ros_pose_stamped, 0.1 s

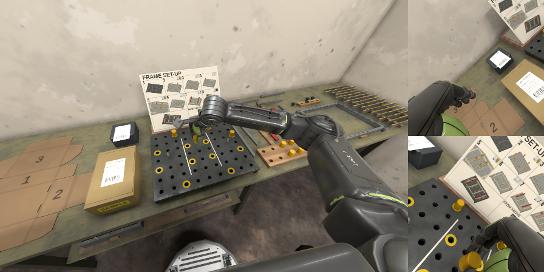R 508 -53 975, -1 0 -100, 97 26 -1, 17, tips 15 31 124, 24 63 126, 6 61 125, -10 42 56, -22 42 51. L 303 432 1178, 0 0 -100, -100 0 0, 96, tips 15 12 123, 21 -106 124, 4 -106 125, -13 -107 122, -28 -104 102. Base. Head -10 45. Camera 102 -12 1390, 70 -13 -71, -18 -98 0
right_pose: {position: {x: 0.5083, y: -0.0534, z: 0.9751}, orientation: {x: -0.607, y: -0.794, z: 0.002, w: 0.004}}
right_gripper: {position: 0.0168}
right_thumb: {thumb_x: 0.0152, thumb_y: 0.0306, thumb_z: 0.1243}
right_index: {index_x: 0.0238, index_y: 0.0635, index_z: 0.1256}
right_middle: {middle_x: 0.0062, middle_y: 0.0614, middle_z: 0.1252}
right_ring: {ring_x: -0.0104, ring_y: 0.0424, ring_z: 0.0560}
right_little: {little_x: -0.0219, little_y: 0.0417, little_z: 0.0510}
left_pose: {position: {x: 0.3030, y: 0.4316, z: 1.1779}, orientation: {x: 0.707, y: -0.707, z: 0.000, w: 0.000}}
left_gripper: {position: 0.0960}
left_thumb: {thumb_x: 0.0151, thumb_y: 0.0120, thumb_z: 0.1231}
left_index: {index_x: 0.0211, index_y: -0.1057, index_z: 0.1242}
left_middle: {middle_x: 0.0040, middle_y: -0.1062, middle_z: 0.1253}
left_ring: {ring_x: -0.0125, ring_y: -0.1069, ring_z: 0.1215}
left_little: {little_x: -0.0281, little_y: -0.1044, little_z: 0.1022}
base: {forward: 0.0000, left: 0.0000, turn_left: 0.000}
head: {pan: -0.176, tilt: 0.784}

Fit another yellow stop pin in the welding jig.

right_pose: {position: {x: 0.5191, y: -0.0008, z: 0.9762}, orientation: {x: -0.561, y: -0.828, z: -0.002, w: 0.001}}
right_gripper: {position: 0.0020}
right_thumb: {thumb_x: 0.0161, thumb_y: 0.0468, thumb_z: 0.1193}
right_index: {index_x: 0.0224, index_y: 0.0559, index_z: 0.1232}
right_middle: {middle_x: 0.0058, middle_y: 0.0534, middle_z: 0.1224}
right_ring: {ring_x: -0.0106, ring_y: 0.0426, ring_z: 0.0558}
right_little: {little_x: -0.0215, little_y: 0.0416, little_z: 0.0509}
left_pose: {position: {x: 0.3028, y: 0.4316, z: 1.1780}, orientation: {x: 0.707, y: -0.707, z: 0.000, w: -0.001}}
head: {pan: -0.175, tilt: 0.784}
